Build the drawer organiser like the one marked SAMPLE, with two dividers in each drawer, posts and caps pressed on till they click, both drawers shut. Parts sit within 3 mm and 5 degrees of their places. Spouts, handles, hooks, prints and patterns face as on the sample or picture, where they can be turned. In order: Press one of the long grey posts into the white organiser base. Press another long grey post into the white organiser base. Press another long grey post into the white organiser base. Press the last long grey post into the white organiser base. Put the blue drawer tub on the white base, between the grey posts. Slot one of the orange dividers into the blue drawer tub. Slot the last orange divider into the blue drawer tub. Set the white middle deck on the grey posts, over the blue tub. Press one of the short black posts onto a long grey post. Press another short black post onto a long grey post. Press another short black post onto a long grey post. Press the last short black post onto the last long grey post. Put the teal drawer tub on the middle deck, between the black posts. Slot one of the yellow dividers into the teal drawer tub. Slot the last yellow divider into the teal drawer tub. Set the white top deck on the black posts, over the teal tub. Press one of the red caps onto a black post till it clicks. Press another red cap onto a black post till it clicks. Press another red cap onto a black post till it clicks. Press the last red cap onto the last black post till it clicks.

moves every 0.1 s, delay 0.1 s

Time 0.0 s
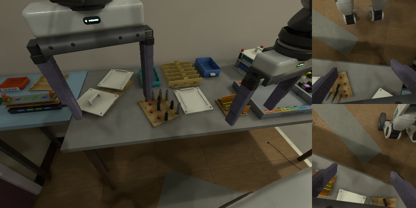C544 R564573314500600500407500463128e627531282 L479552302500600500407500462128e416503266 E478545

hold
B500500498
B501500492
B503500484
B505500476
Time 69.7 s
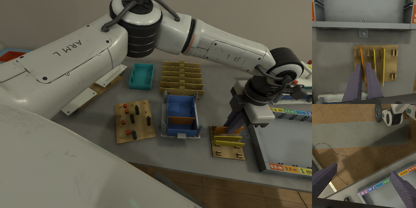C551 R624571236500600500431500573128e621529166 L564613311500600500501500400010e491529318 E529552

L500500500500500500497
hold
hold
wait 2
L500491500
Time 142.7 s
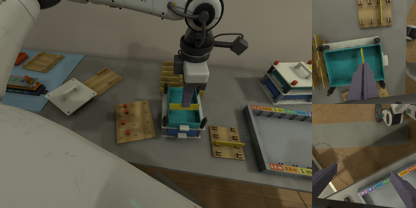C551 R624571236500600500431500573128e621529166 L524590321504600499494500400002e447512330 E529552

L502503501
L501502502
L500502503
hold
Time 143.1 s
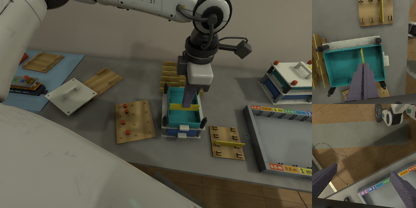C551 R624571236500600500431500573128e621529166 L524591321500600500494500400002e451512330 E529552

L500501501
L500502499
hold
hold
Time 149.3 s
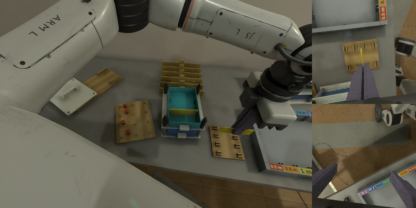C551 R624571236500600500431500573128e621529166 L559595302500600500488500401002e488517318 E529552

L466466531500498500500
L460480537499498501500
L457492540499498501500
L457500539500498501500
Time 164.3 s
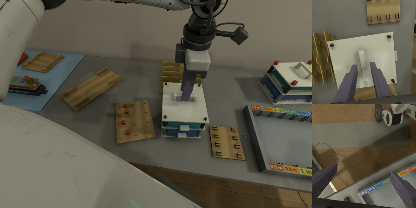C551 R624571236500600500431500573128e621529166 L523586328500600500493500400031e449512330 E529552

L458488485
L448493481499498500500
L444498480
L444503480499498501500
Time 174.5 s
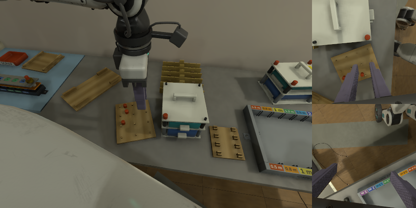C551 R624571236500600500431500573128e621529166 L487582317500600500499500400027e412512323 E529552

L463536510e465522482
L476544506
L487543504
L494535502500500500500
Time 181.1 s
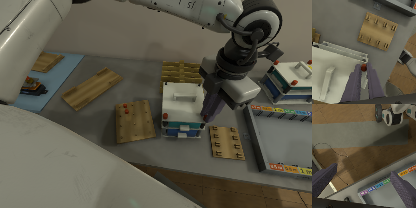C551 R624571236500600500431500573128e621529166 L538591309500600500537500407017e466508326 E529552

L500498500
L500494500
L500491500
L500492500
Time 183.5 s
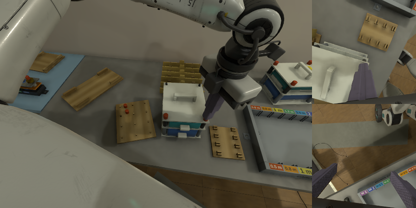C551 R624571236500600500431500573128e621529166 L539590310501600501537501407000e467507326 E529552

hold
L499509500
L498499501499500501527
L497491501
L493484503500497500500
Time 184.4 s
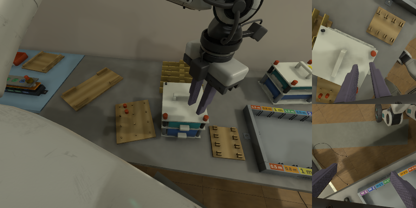C551 R624571236500600500431500573128e621529166 L526583314500600500552500414027e456504326 E529552

L445497520500479500500e442498498
L444499520500478501500e443503495
L443503521500478501500e444508491
L444506521500478501500e445513488
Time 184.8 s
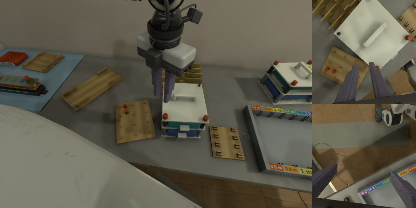C551 R624571236500600500431500573128e621529166 L502582323501600500577500436027e430503326 E529552

L446513520499479501500e450518487
L449522520500480501500e455521486
L458533517500484501500
L467541512500488501500
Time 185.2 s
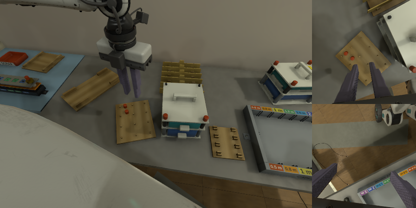C551 R624571236500600500431500573128e621529166 L479590332501600500593499463027e407511320 E529552

L479541507500492501500
L490535504501496501500e496518501
L497525502
L499516501
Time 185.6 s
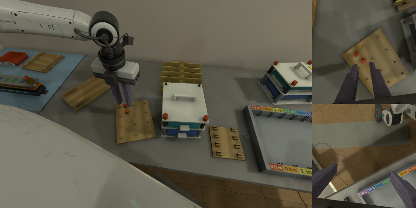C551 R624571236500600500431500573128e621529165 L471606335500600500596500473027e400521318 E529552

L500508500
hold
hold
hold
L500505500
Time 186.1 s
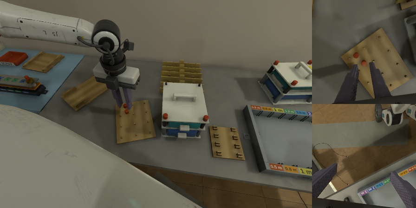C551 R624571236500600500431500573128e621529166 L471609335500600500596500473027e400522318 E529552

L500511500
L500516500
L500517500
L500514500
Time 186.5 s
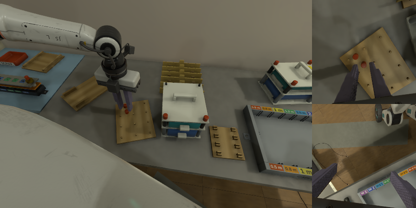C551 R624571236500600500431500573128e621529166 L471614335499600500596501472027e401524319 E529552

L500509500
L500505500
hold
hold
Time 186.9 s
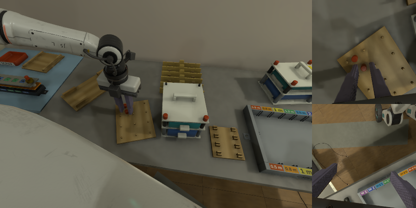C551 R624571236500600500431500573128e621529166 L471618335499600500596501472027e402525320 E529552

L500499500500499500473
hold
hold
hold
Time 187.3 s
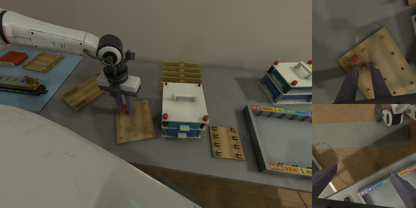C551 R624571236500600500431500573128e621529166 L471618335500600500596501473027e402525320 E529552

hold
hold
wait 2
L500492500
L500481500
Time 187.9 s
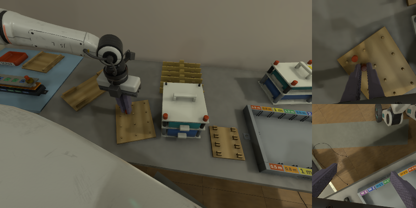C551 R624571236500600500431500573128e621529166 L471618335500600500596500473014e402525320 E529552

L501466501
L502454501500501500500
L506447502499502500500e501482497
L511443503499502500500e508476500
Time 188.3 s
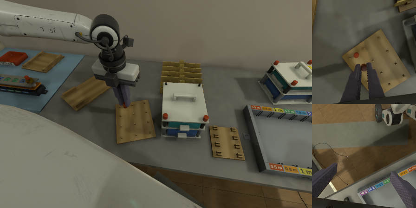C551 R624571236500600500431500573128e621529166 L471604335500600501596500473014e399522318 E529552

L519444506500504501500
L527450510500505501500
L537464513500507500500
L544479515500508500500
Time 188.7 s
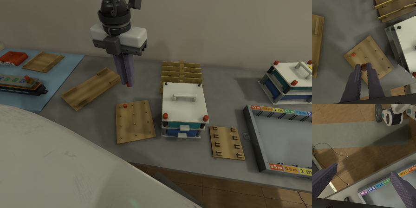C551 R624571236500600500431500573128e621529166 L478582337500600501595500468014e407511320 E529552

L549493517500509500500
L549502517500509500500
L542507515501508499500
L533510512501507499500
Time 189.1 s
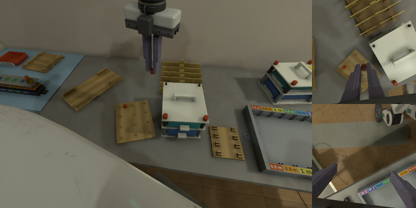C551 R624571236500600500431500573128e621529166 L500574345498600499589501455014e428506326 E529552

L520512508e519502503
L508512504
L502507502501501499500
hold
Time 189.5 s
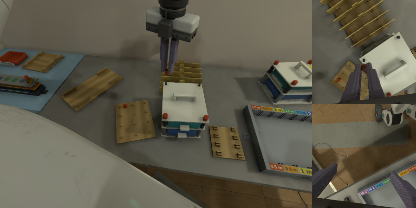C551 R624571236500600500431500573128e621529166 L510579348499600500586501450014e438507328 E529552

L500500500500500500500
hold
L500502500
L499509500
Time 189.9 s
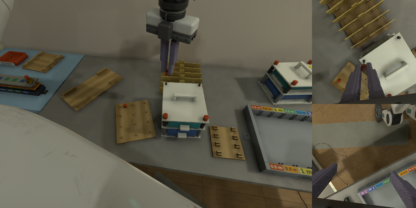C551 R624571236500600500431500573128e621529166 L510579348499600500586501449014e438507328 E529552

L499515500
L499518500
L499519500
L500515500
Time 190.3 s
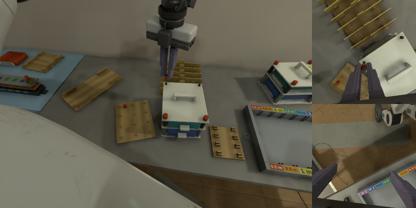C551 R624571236500600500431500573128e621529166 L510585348499600500586501449014e438510329 E529552

L500511500
L500508500
L500507500
L500504500
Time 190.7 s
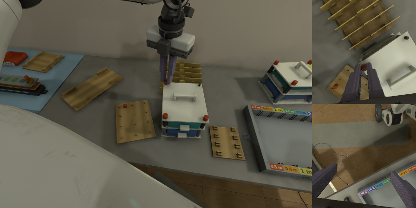C551 R624571236500600500431500573128e621529166 L510590348499600500586501449014e438512330 E529552

hold
hold
L500502500500500500510
L500502500500500500508
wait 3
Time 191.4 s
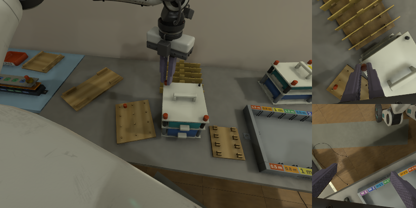C551 R624571236500600500431500573128e621529166 L510591348499600501586501449014e438512330 E529552

L500501500
L500498500
L500494500
L501492500
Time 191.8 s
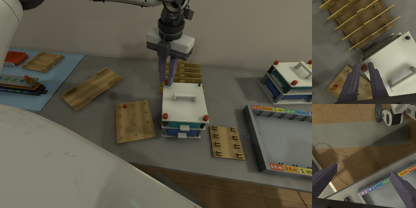C551 R624571236500600500431500573128e621529166 L510591348499600500586501449022e438512330 E529552

L501492500
L500495500
L500498501500500499500
hold
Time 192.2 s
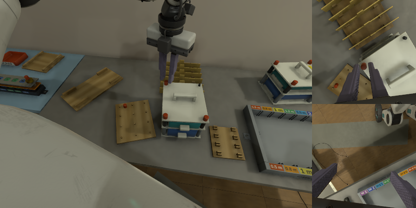C551 R624571236500600500431500573128e621529166 L510588348499600500586501449022e438511330 E529552

L500500500
L500500499500500500478
L500500500
hold
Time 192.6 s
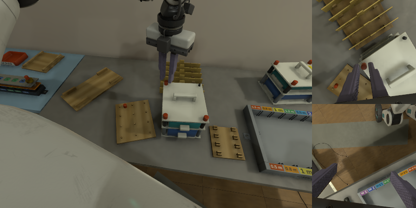C551 R624571236500600500431500573128e621529166 L510588348500600500586500449022e437511330 E529552

hold
hold
hold
L500501500
L500503500
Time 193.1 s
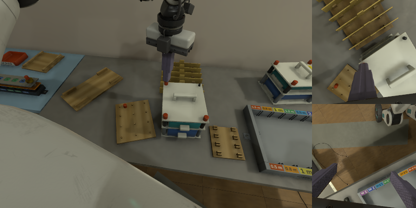C551 R624571236500600500431500573128e621529166 L510588348500600500586500449000e437511330 E529552

L500505500
L500505500
L500507500
L500511499
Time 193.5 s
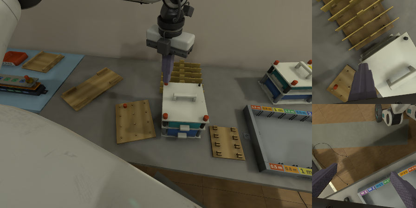C551 R624571236500600500431500573128e621529166 L510590349500600501586500449000e438512330 E529552

L499516499
L499519500499500501500
L499521500
hold
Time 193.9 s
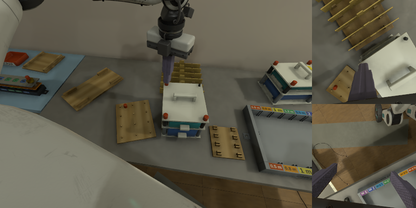C551 R624571236500600500431500573128e621529166 L511590349501600501586500449000e438513331 E529552

hold
L498510500
L498499500499500501527
L497490499499500500500e497493498
L493483498e492491497
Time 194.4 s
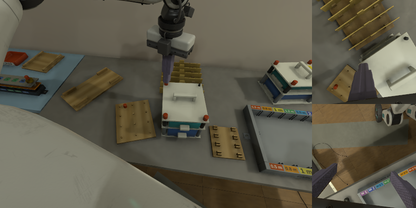C551 R624571236500600500431500573128e621529165 L510590348499600500586501449000e438512330 E529552

L479482497e477490494
L463486495e463495492
L450491492e451501488
L444497491
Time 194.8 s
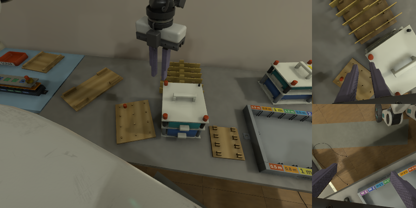C551 R624571236500600500431500573128e621529166 L500583347500600500586500449027e428509327 E529552

L444509491
L448522492
L460536494
L473545496
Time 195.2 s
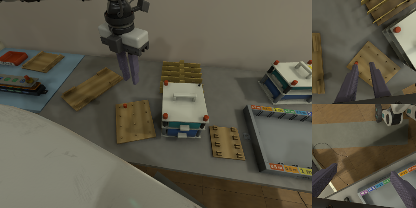C551 R624571236500600500431500573128e621529166 L476587343501600500586500449027e405515320 E529552

L485543498
L493536499e497509500
L497526499e502504502
L499516500
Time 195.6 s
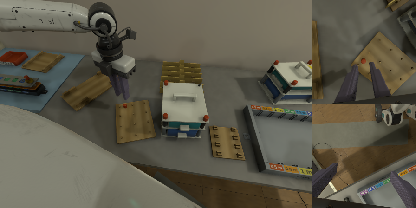C551 R624571236500600500431500573128e621529166 L468605342500600500586500449027e399523317 E529552

L500507500
L501502500
hold
hold
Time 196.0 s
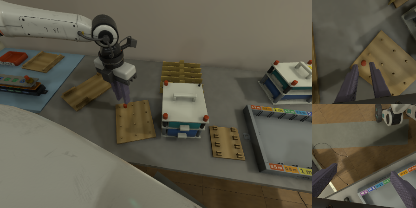C551 R624571236500600500431500573128e621529166 L468610342500600500586500449027e399524318 E529552

L500505500
L500511501
L500515501
L500517500
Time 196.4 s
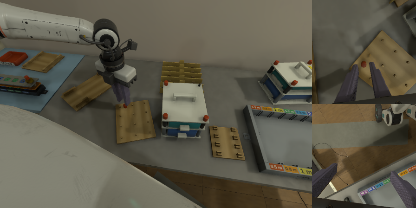C551 R624571236500600500431500573128e621529166 L468612342500600500586500449027e400524318 E529552

L500514500
L500509500
L500505500
hold
